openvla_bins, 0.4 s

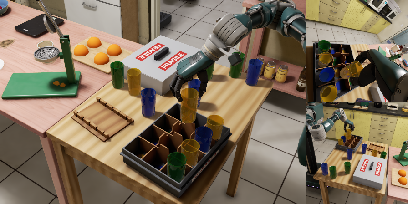R 109 -21 1014, 1 77 64, -99 11 -13, 46, tips 15 15 124, 24 76 125, 6 76 125, -10 42 56, -22 42 51. Camera 832, 0 -77 -63

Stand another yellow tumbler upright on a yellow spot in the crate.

123 131 121 128 135 133 83 128 128 128 128 128 128 128 128 128 128 128 128 128 128 128
